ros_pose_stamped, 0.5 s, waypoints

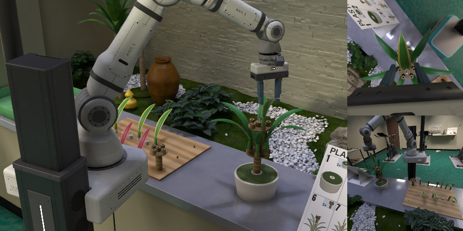R 445 -401 390, -8 -8 -99, -68 73 0, 46. Base. Camera -988 -831 999, 80 44 -41, 47 -88 -2
pose: {position: {x: 0.4451, y: -0.4007, z: 0.3896}, orientation: {x: 0.363, y: -0.930, z: 0.021, w: 0.050}}
gripper: {position: 0.0457}
base: {forward: 0.0000, left: 0.0000, turn_left: 0.000}

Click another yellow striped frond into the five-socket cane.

pose: {position: {x: 0.4554, y: -0.3191, z: 0.4312}, orientation: {x: 0.445, y: -0.894, z: 0.021, w: 0.042}}
gripper: {position: 0.0388}
